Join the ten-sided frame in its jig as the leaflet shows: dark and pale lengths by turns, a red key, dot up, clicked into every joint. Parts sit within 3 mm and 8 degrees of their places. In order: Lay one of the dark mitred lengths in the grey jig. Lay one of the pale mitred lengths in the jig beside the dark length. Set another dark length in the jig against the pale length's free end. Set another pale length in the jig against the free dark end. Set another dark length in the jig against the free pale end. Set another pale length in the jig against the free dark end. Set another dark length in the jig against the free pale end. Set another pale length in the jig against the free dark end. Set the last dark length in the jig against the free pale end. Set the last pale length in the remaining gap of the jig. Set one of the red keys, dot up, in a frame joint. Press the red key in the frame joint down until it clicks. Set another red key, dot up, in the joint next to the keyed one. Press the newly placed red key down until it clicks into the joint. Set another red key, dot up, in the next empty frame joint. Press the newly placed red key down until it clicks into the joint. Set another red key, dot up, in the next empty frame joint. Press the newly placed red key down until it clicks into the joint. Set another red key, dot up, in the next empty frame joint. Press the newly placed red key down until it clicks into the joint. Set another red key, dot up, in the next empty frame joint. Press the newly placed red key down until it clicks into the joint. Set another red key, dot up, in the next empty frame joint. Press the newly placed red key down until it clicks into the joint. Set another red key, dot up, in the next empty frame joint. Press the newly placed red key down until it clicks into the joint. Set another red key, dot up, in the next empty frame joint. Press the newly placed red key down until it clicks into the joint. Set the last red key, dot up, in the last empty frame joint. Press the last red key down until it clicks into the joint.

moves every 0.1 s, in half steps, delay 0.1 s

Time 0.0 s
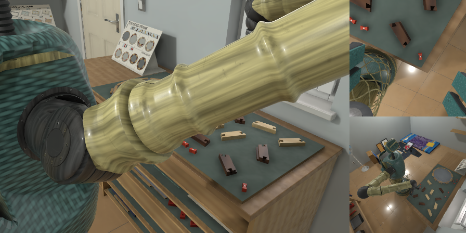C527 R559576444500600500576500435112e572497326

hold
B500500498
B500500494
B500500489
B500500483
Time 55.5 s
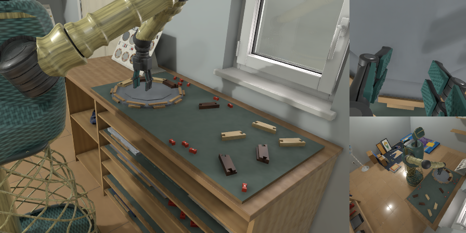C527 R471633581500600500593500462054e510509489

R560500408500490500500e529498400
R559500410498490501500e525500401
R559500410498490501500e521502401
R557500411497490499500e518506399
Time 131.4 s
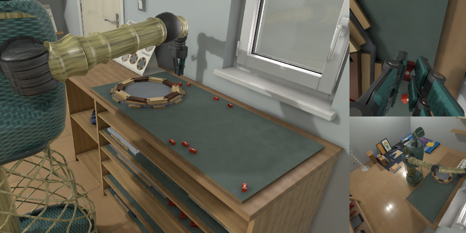C527 R511634651501600500583499556014e499549533

R439494456499464503500e530476459
R439500456499464503500e527482462
R442502457498464501500
R456512467498468501500
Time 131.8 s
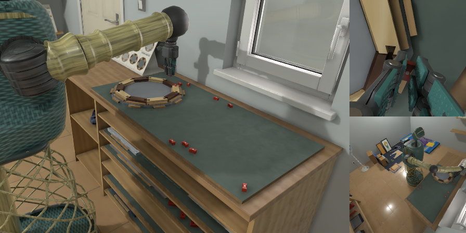C527 R498633641501600500565499576014e505544525

R476518481499474503500
R492514495499484503500
hold
hold
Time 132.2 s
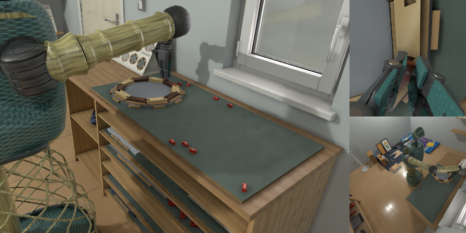C527 R495636639500600500554500584014e506544524

R496500501
hold
R498506501
R498508501
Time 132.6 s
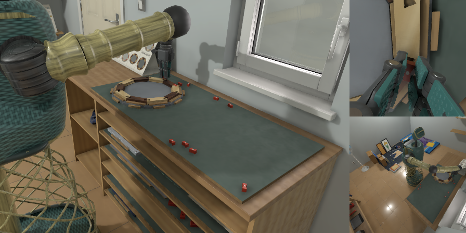C527 R494636639500600500554501584014e505544524

R498510501
R500510500
R499512498
R499510498e504510499
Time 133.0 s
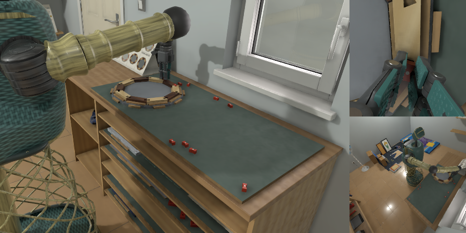C527 R494638639500600500554500584014e505546524

R498506501
hold
R500500500
hold
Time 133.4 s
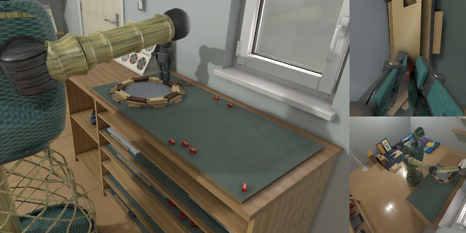C527 R494639639500600500554500584014e506547524

R500500500500500500510
R500500500500500500508
hold
hold
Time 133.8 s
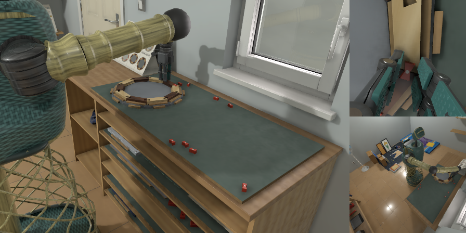C527 R494639639500600500554500584022e506547524

R500498500
R500494500
R500488500500500500478
hold
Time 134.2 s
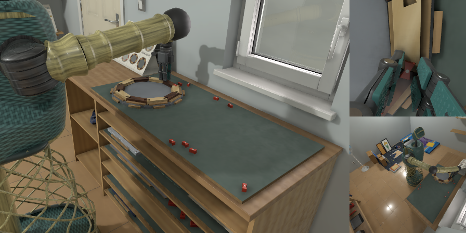C527 R494638639500600500554500584010e506546524

hold
R498500501
R498500501
R500504500
R500508500
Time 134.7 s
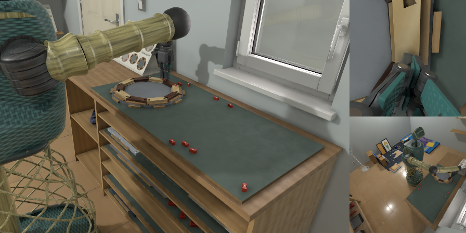C527 R494638639500600500554500584000e506546524

R500508500
hold
R499504498
hold
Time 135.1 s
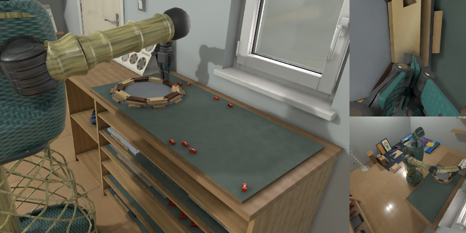C527 R494639639500600500554500584000e506546524

hold
R500510500
R500516500
R500522500
R498526501
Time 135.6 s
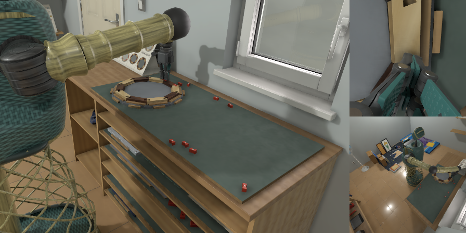C527 R494639639500600500554500584000e505546525

hold
hold
R498512501500500500500e503508497
R498500501500500500524e503504497
R498488501
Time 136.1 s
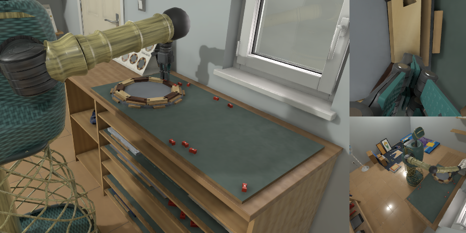C527 R494639639500600500554500584000e506546524

R503478497
R522470484500502500500
R545472471500504500500
R567484456500504500500e530494455
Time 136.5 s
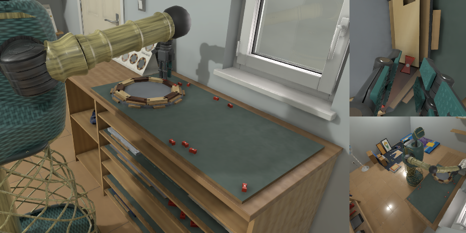C527 R497634637500600500555500583030e508543520

R576494451500504500500e535504449
R581500449e534506447
R583500446500504500500e531502450
R583500446e528500449
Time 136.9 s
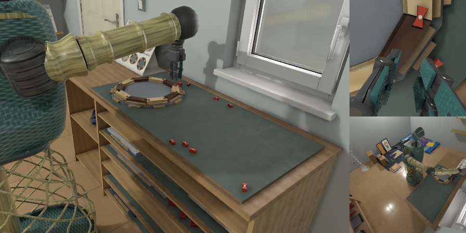C527 R514633626500600500557500582030e515543509

R583500446500504500500e526502450
R583500446500504500500e524504451
R583500446500504500500e523506451
R583500446498504501500e519506454
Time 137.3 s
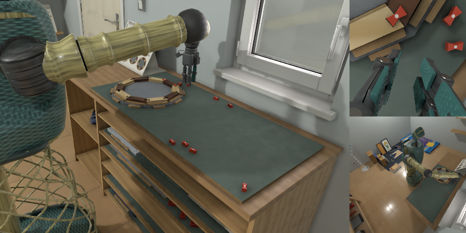C527 R532633615500600500560500580030e520544497

R583500446498504501500e518506455
R583500446499504498500e516506458
R581502447499504498500e515510460
R578506450500504500500e513510465
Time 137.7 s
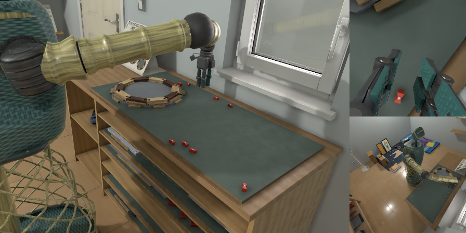C527 R550633603500600500562500578030e524546488

R569514455e511514472
R547522470499502498500e508518482
R524526485499502498500
R511516494
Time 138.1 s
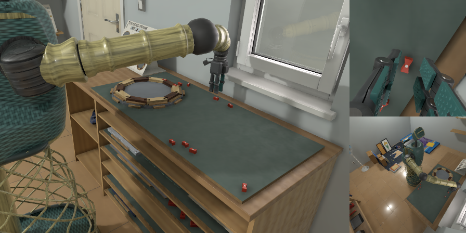C527 R563637595500600500564500577030e526550484

R504506499500502500500
hold
hold
hold
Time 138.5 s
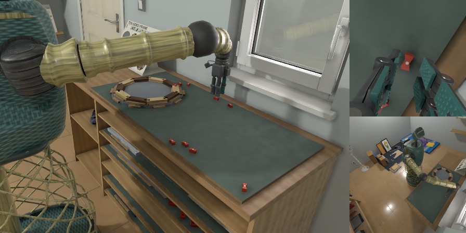C527 R564638594500600500565500576030e526550484

R496498501
R495498504
hold
hold
hold
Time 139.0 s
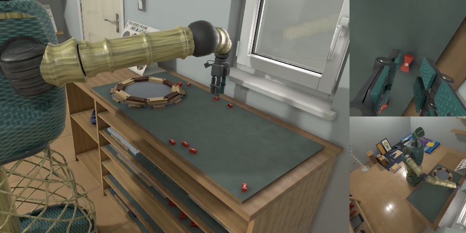C527 R564638595500600500565500576030e526550484

R498514501
R496528501
R496532501
R498522501
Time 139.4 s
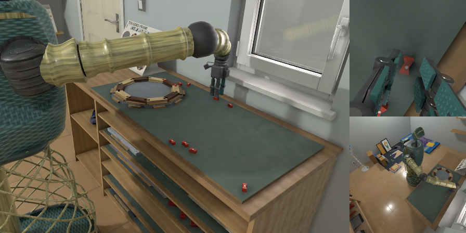C527 R563641595500600500565500576030e526551485

R499512498
hold
R500500500
R501500502500500500470
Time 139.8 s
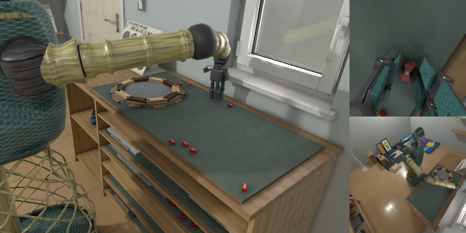C527 R563645594500600500565500576030e526553485

hold
hold
hold
hold
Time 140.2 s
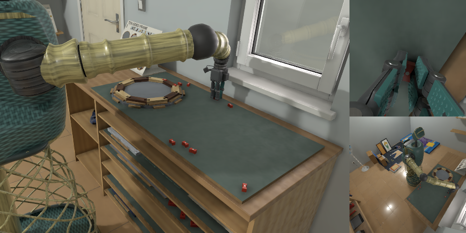C527 R564645595500600500565500576014e526553486

hold
R498488501
R496472501500498500500
R488454507500492500500e498480494
R471446515500484500500e497478499
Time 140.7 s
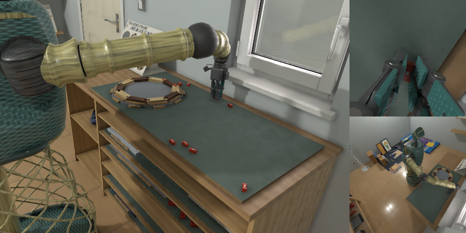C527 R563641595500600500564500577014e526550485

R445458529500482500500e493476511
R420472544500482500500e489478521
R410488550500482500500e486484533
R410496550500482500500e486490537
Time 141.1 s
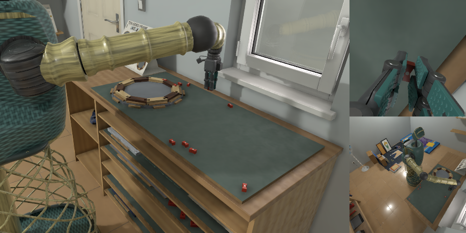C527 R550633602500600500553500585014e524545489

R407500549500482500500e485494540
R408500551500482500500e484498542
R406500552500480500500
R406498552501480502500
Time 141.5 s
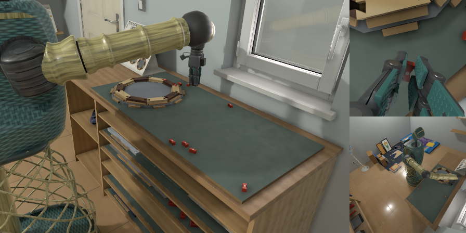C527 R530633613501600500540500592014e520544498

R406500552501482502500e476498551
R408498551500482500500e475502554
R408500551500482500500e473500553
R408500551500482500500e471502553
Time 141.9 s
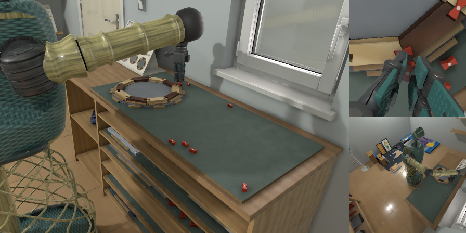C527 R509633624500600500527500596014e514543510

R408500551501482502500e469504554
R408500551501482502500e467504555
R407500549500480500500e463504556
R409500548500480500500e461506557
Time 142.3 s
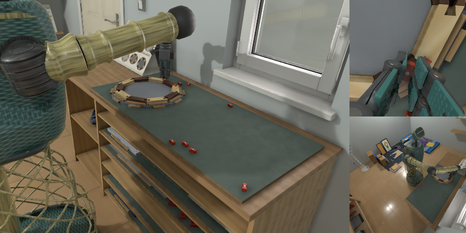C527 R489633635500600500513500599014e507544522

R418500545500482500500e463506550
R431502538502484499500e467506544
R454510525503484501500
R475516513501486502500
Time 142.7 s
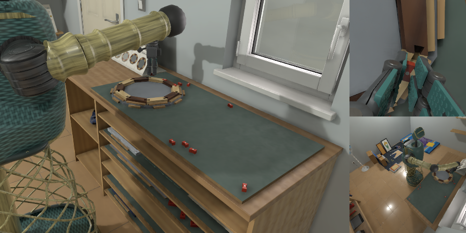C527 R473633644500600500499500600014e500545531

R491512505500492500500
hold
hold
R499498498
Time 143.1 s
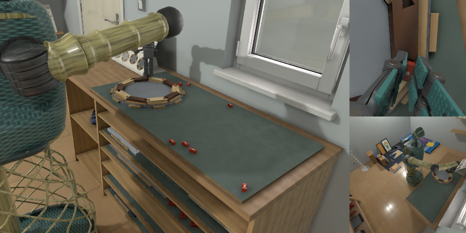C527 R471635645500600500494500600014e499546533

hold
R499504498
R499510498
R499512498500502500500
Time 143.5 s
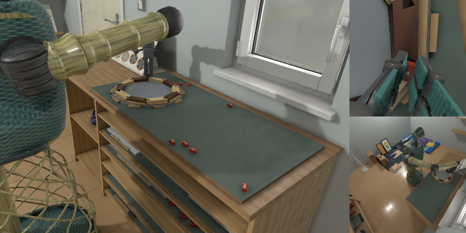C527 R470636645500600500494500600014e499547533

R499510498
R500510500
R500512500
hold
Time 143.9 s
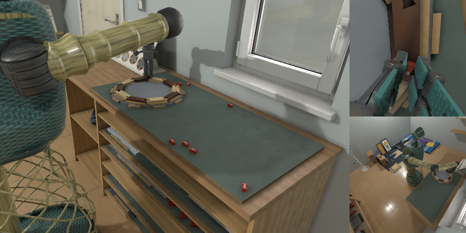C527 R471639645500600500495500600014e499548533

hold
hold
R498500501
R498500501
R498500501500500500510
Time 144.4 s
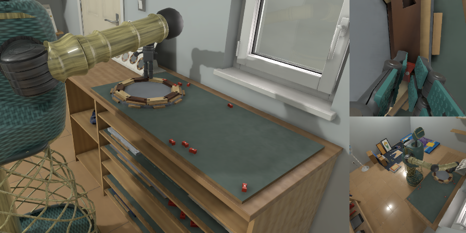C527 R470639645500600500495500600014e499548533

R500498500500500500508
hold
R500500500
R498498501
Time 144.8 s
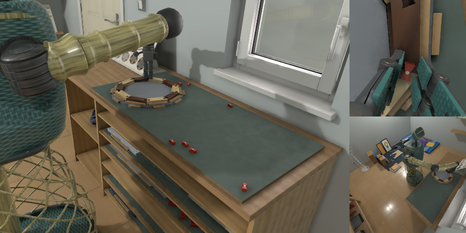C527 R470639645500600500495500600022e499548533

R498492501
R500488500500500500478
hold
hold
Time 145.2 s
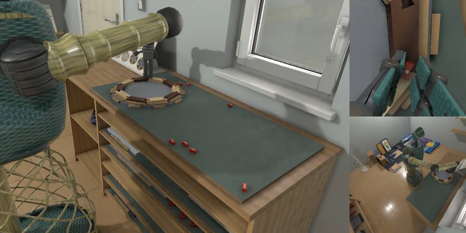C527 R470638645500600500495500600000e499547533

hold
R500502500
R500506500e504512499
R500508500
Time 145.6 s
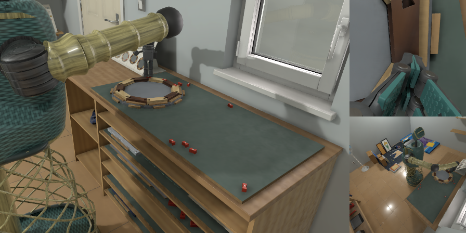C527 R470638645500600500495500600000e499548533

R500508500
hold
hold
R499510498
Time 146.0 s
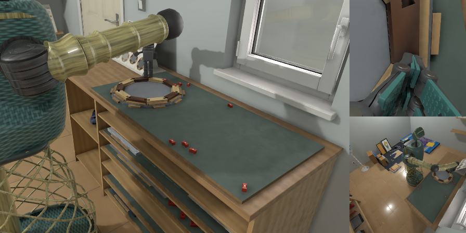C527 R470639645500600500495500600000e499548533

R499514498
R499520498
R499524498
hold
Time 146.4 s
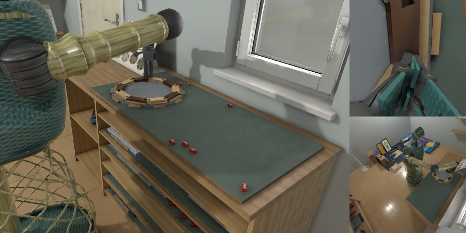C527 R470639645500600501495499600000e499548533

hold
R499512498
R499498498498498501524
R499486498
R503476497500502500500
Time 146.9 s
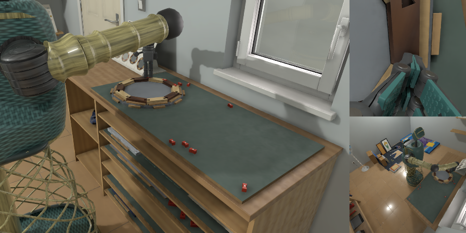C527 R470639645500600500494500600003e499547533

R520470486500512500500e514486480
R543472471500522500500e526484465
R569484455500526500500e536482448
R588494444500528500500e543486437
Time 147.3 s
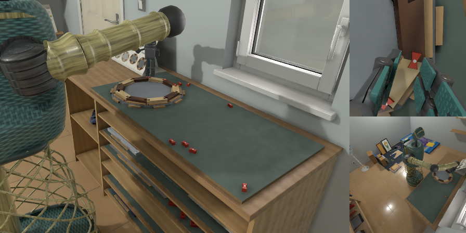C527 R477633641500600500506500600030e504544525

R594500438500528500500e545492432
R594500438500526500500e543496433
R594498438498526501500e538494435
R594498438498526501500e534494436
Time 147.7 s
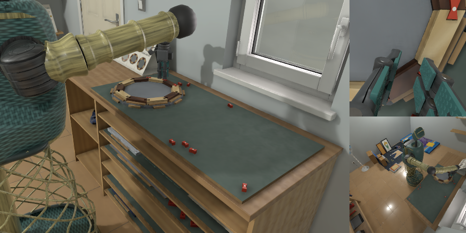C527 R497633627500600500526500597030e513542511

R596500437500528500500e533496434
R596500437500528500500e530496436
R594500438500526500500e527498439
R592500438499526498500e524500442
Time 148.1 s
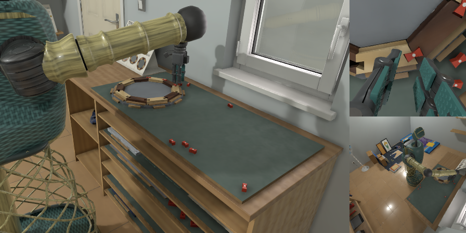C527 R518633614499600500545500589030e520541496

R594500438499526498500e522500443
R594500438500526500500e519500448
R594500438500528500500e518504451
R592500438500528500500e516506451
